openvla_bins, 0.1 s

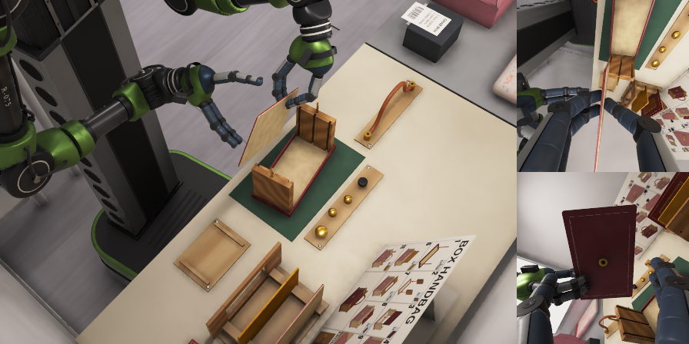R -29 -126 1198, 84 50 -21, -32 77 55, 126, tips 0 -75 145, 12 74 147, -12 74 147. L 60 -149 1194, -40 71 58, 80 58 -16, 0, tips 0 8 145, 12 -7 146, -12 -7 146. Base. Camera 2039, -4 -50 -86

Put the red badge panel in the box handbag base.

128 128 128 128 128 128 227 128 134 128 128 122 128 128 122 128 136 123 130 135 127 126 0 128 128 128 128 129 127 128 128 128 128 128 128
